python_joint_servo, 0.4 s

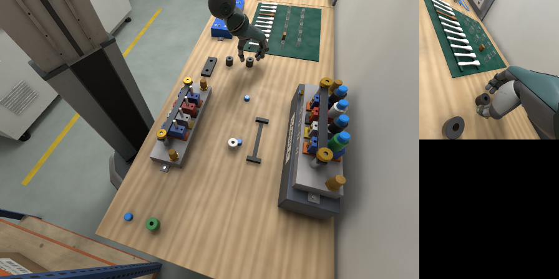R joints -56 79 96 -32 0, 339 437 36, 0 0 -100, 56 83 0, 42, tips 15 18 124, 21 75 125, 4 75 125. Torso joints 884. Base. Camera 679 -115 524, -37 34 -86, 73 68 -5
arm.servo_j([-0.973, 1.381, 1.683, -0.565, -0.002])
arm.gripper.move(0.042)
arm.move_thumb(0.015, 0.018, 0.124)
arm.move_index(0.021, 0.075, 0.125)
arm.move_middle(0.004, 0.075, 0.125)
torso.move(0.884)
base.move(0.000, 0.000, 0.000)

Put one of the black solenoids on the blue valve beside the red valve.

arm.servo_j([-0.974, 1.411, 1.654, -0.568, -0.001])
arm.move_index(0.021, 0.076, 0.126)
arm.move_middle(0.004, 0.074, 0.125)
